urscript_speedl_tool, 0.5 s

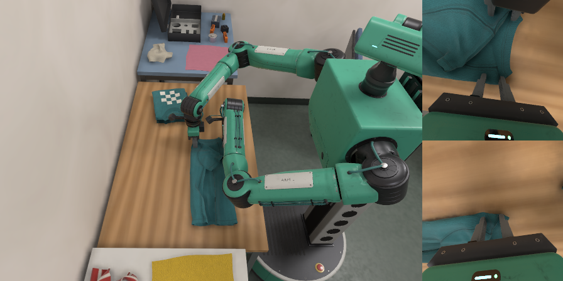R -21 983 825, 8 100 -5, -2 5 100, 30. L 111 983 830, -9 99 -5, -1 5 100, 30. Base. Camera 999, 4 76 65, 100 -5 0

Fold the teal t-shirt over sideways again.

speedl(in_tool([0.001, -0.013, 0.002, 0.01, 0.01, 0.00]), a=5) # right
rq_move(222) # right
speedl(in_tool([0.001, -0.010, 0.002, 0.00, 0.00, 0.00]), a=5) # left
rq_move(223) # left
set_base([0.000, 0.000, 0.000])
